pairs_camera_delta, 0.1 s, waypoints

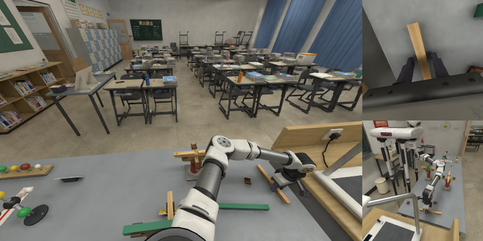R 502 355 633, 0 81 59, -98 12 -16, 40. Base. Camera 683, 0 -81 -59

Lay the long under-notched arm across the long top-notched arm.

position x=+0 y=+1 z=+0 rotation rx=-0.3 ry=-0.4 rz=-0.3 grip=-40 | base forward=+0 left=+0 turn_left=+0.0
